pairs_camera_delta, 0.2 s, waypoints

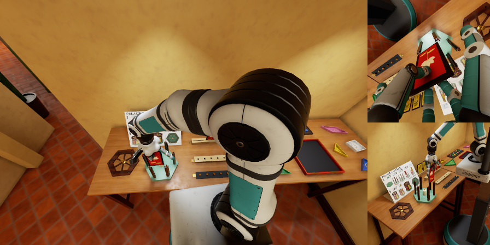R -157 163 697, 0 61 79, -10 -79 61, 1, tips 0 -6 145, 89 -29 145, 6 7 147, -6 7 148, -100 -32 140. Base. Camera 1816, 0 -65 -76

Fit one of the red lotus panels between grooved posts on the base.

position x=-1 y=+20 z=+30 rotation rx=-0.2 ry=+0.2 rz=+0.1 grip=+7 thumb thumb_x=+0 thumb_y=+18 thumb_z=-13 index index_x=+0 index_y=+0 index_z=+0 middle middle_x=-12 middle_y=-17 middle_z=-14 ring ring_x=+13 ring_y=-16 ring_z=-13 little little_x=+0 little_y=+0 little_z=+0 | base forward=+0 left=-1 turn_left=+0.0
